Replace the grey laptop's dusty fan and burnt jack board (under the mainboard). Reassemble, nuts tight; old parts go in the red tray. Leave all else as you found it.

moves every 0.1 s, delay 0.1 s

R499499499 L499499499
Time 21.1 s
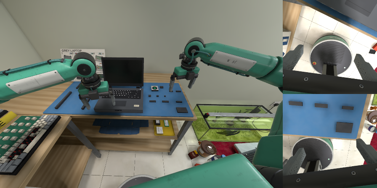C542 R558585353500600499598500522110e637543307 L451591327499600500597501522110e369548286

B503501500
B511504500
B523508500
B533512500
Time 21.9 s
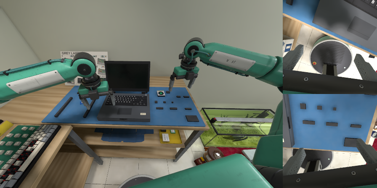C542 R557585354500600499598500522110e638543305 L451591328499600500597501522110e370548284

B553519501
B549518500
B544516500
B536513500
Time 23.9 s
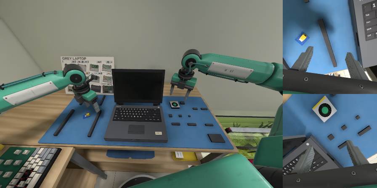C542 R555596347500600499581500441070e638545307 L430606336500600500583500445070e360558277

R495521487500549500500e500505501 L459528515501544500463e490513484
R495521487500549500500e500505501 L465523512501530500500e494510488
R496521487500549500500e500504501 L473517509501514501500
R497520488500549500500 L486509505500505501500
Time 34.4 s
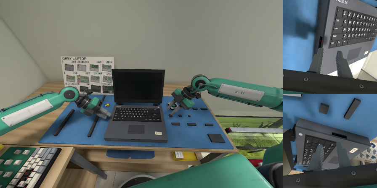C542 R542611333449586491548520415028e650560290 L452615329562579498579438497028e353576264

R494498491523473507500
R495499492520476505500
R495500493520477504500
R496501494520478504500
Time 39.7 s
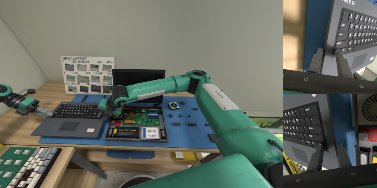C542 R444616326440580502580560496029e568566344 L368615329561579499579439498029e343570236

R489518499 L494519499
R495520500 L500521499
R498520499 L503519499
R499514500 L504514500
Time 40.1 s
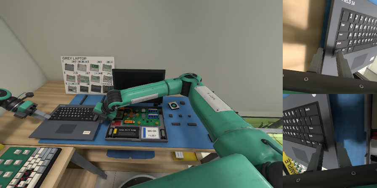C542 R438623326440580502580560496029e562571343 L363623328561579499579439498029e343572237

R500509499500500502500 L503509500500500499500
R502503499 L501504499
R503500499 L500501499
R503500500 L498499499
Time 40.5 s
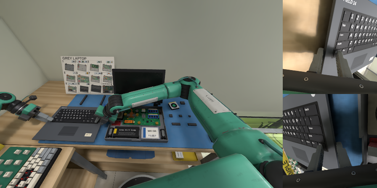C542 R438628326439579502579561496028e563574343 L363628329561579498579439498028e343574238

R502500500
hold
hold
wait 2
R502499499 L502498499
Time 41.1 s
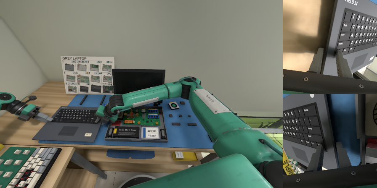C542 R439628326439579502579561496028e563575343 L362628329562579498579438498028e343574238

R503499499
L502498500
hold
hold
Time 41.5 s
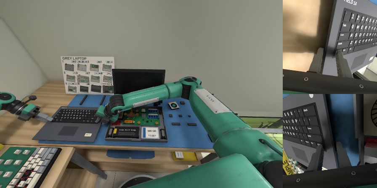C542 R439628326439579502579561496028e564575343 L362628329562579498579438498028e343574238

hold
R505497499 L497497499
R508494499 L494494499
R508489499 L495488499
R506483500500500500497 L497481499
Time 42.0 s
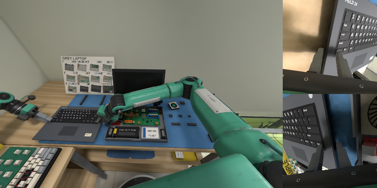C542 R441627326439579502579561496028e565574343 L361627329562579498579438498028e343574238

R507477501499501500500 L502475499500500501500e499490502
R510474502497505499500 L509473499500500503500
R512482503491513497500 L522479498500500506500
R511492504485521495500 L534489497500501509500
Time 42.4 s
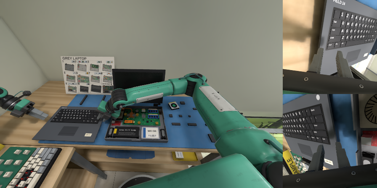C542 R444619327439579503579561492025e568569343 L361617329560580499580440498028e343570237

R510498504483524494500e497499500 L544495498500501511500
R511499504482525493500e498498500 L550497497501500512500
R514500505480528493500e501499500 L553497496501500513500
R517502506477532492500 L553497496500500513500
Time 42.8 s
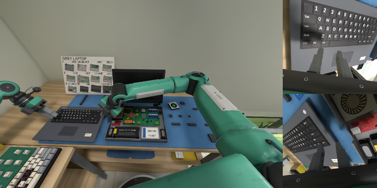C542 R449617329447585502574547452025e569568343 L379615328546589499589454497028e342568236

R518502507475535491500 L553497497500500513500
R518501507475536491500 L552496497501500513500e507496527
R519501506474537491500 L552496496501500513500e511494535
R519501505474537491500 L553496496500501513500e514495541
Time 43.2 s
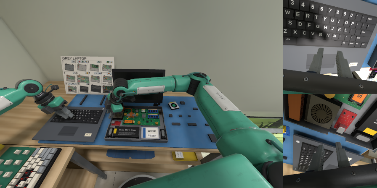C542 R456618332458591494541513410025e571569343 L401614327527596499596473497028e344567244

R518500504476537491500 L553497497500501513500
R518500504478539491500 L550496497500500512500
R518500504485542492500 L542496497500500510500
R518500505491543492500 L532497497500500508500
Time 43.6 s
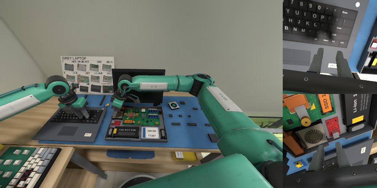C542 R463618334463591483483475405025e576570342 L424612326508600500600492497028e352564263

R519500505494544491500e512487499 L518498498
R520500505494545491500e508486499 L506499499500500501500
R520500504494545491500e506488500
R520500503494545491500 Le501501501
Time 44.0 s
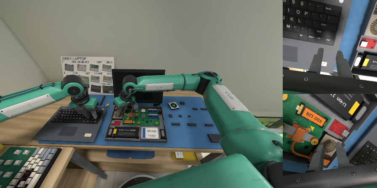C542 R471619337468595495425472440025e582566342 L432612325500600500600500497028e357564272

R521500503493545490500
R521499502494545491500 L501498499
R522502501494545491500
R522499501494545491500
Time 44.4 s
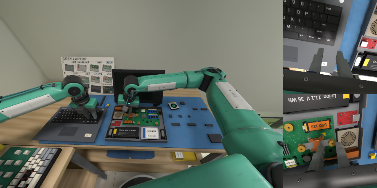C542 R480620338481598504402481504025e583561342 L432613325500600500600500497028e357564272

R522500500493544490500
R521501500494542491500
R522504500496528494500
R522506501498513497500
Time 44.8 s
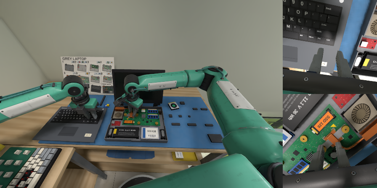C542 R490620339497600502424497565025e584560341 L432613325500600500600500497028e357564272

R514504500499505499500
R505501499
hold
hold
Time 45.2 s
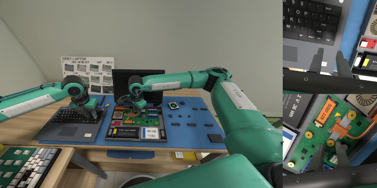C542 R495622339500600500433500574025e588561340 L432612325500600500600500497028e356564272

hold
hold
R500506501
R500513501
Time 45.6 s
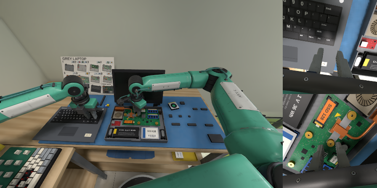C542 R495622339500600500433500574025e588561340 L432613325500600500600500497028e357564272

R500514500
R501510500500500500475
R501505499
hold
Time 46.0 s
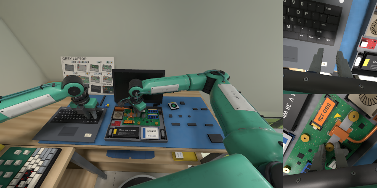C542 R496627339500600500433500574017e588564340 L432613325500600500600500497028e357564272

hold
R500501499501496500500
R500501499501475500500
R500501499500453500500
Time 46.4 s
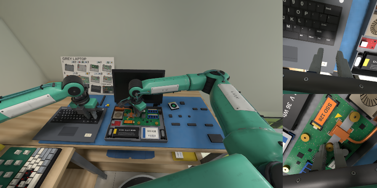C542 R495627340500600500428500569017e587564340 L432613325500600500600500497028e357564272

R500501499500443500500e499496501
R500501499500440500500 Le500500500
R501501499500440500500
R501501499500440500500
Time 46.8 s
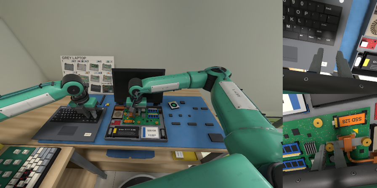C542 R495627340500600500400500491017e587561341 L432612325500600500600500497028e357564272

R501501499500441500500
R501501499500441500500
R501501499501440500500
R501501499501440500500
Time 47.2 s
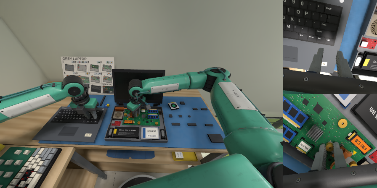C542 R495627340500600500445500417017e587561341 L432613325500600500600500497028e357564272

R502501499500441500500
R502501500500441499500
R502501500500441499500e499497501
R502501500501441500500
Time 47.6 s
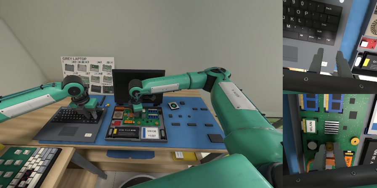C542 R495627340500600500531500405017e587561341 L432612325500600500600500497028e357564272

R502501500501441500500
R502501500501441499500
R501501501501441499500e498497501
R501501501500441499500
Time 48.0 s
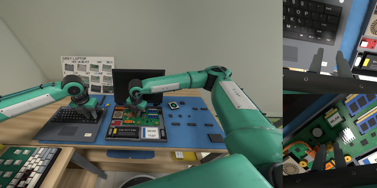C542 R495627339500600500594500465017e587559341 L432612326500600500600500497028e357564272

R501501501500441499500
R501501501501441500500
R501501501501441500500
R501501501501449500510e498496500
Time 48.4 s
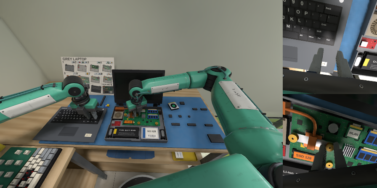C542 R495628339500600500586500551017e587559341 L432613326500600500600500497028e357564272

R500501501501490500508
R500500500500535500500
R501498498500555500500
R501499498500559500500
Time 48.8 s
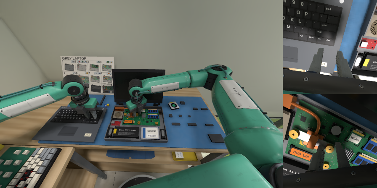C542 R495627340500600500589500546025e587558340 L432612325500600500600500497028e357563272

R500499499500559500500
R500499500500559500500e499501501
R501499500500559501500
R501499499500559501500
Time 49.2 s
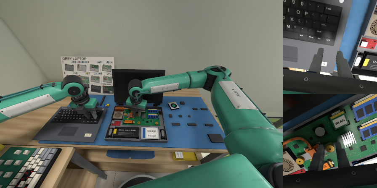C542 R495628340500600500591500459025e587560341 L432613325500600500600500497028e357564272

R501500499500559500500e500502501
R500500499500559500500
R500499499500559500500
R501499499500559500500
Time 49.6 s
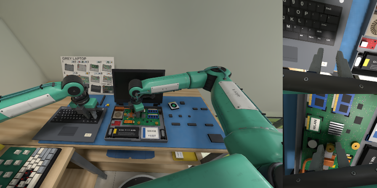C542 R495627339500600500525500403025e587560341 L432612325500600500600500497028e357563272

R501499499500559501500e500500500
R500499499500559501500
R500499499500559500500
R501500499500559500500
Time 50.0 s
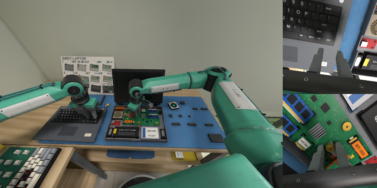C542 R495627339500600500440500420025e587560341 L432612325500600500600500497028e357563272

R501499500500559500500
R501499499500559500500e500503500
R500499499500559500500
R500500499500559500500e499502501
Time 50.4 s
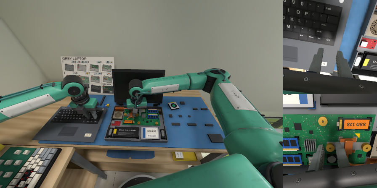C542 R495628339500600500400500497025e588563340 L432613325500600500600500497028e357564272

R500500499500559500500 Le500502500
R501499499500551500475e500502500
R501498499500509500500
R501501499500465500500
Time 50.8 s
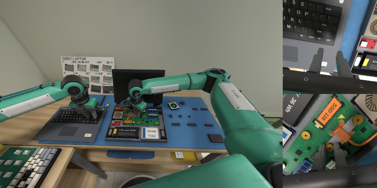C542 R495627340500600500425500566017e587562341 L432612325500600500600500497028e357563272

R500501499500444500500
R501501499500440500500
R501501499500440500500e500498500
R501501499500440500500
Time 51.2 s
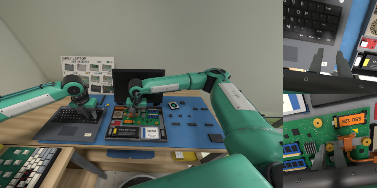C542 R495627340500600500400500492017e587562341 L432612325500600500600500497028e357564272

R501501499500439500500
R501501499500440500500
R502501499501440500500e498496501
R502501499501440500500
